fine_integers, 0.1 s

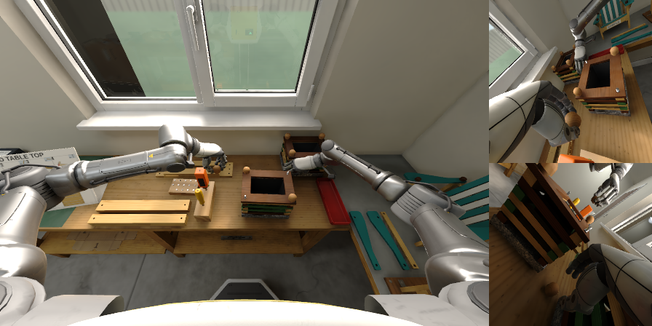R 668 -257 86, 26 21 -94, -5 98 20, 45, tips 14 20 134, 25 81 135, 7 81 136, -11 82 132. L 564 117 260, 0 0 -100, -57 82 0, 22, tips 16 -32 134, 25 -71 135, 7 -70 135, -12 -66 131. Base. Head 0 49. Camera 135 -1 787, 66 0 -75, 0 -100 0
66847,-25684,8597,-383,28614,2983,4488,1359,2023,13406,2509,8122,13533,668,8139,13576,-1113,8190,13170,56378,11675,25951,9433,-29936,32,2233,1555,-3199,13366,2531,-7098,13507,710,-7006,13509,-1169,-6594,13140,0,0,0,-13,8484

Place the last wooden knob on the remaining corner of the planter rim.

66831,-25782,8433,-371,28602,2926,4506,1401,2081,13410,2507,8129,13532,666,8143,13573,-1111,8199,13170,56347,11690,25956,9430,-29930,53,726,1554,-5098,12766,2349,-5852,13119,697,-6468,13317,-1173,-6674,13144,0,3,1,-40,8484
